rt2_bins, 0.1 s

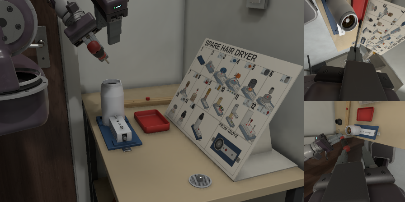R 312 -68 333, 27 54 -80, 5 -83 -55, 47. L 370 91 237, 30 -61 -73, 78 -28 55, 5. Base. Camera -19 -718 429, 54 77 -35, 82 -57 0

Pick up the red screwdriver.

0 130 137 127 138 121 131 127 128 126 129 119 135 141 255 128 128 128
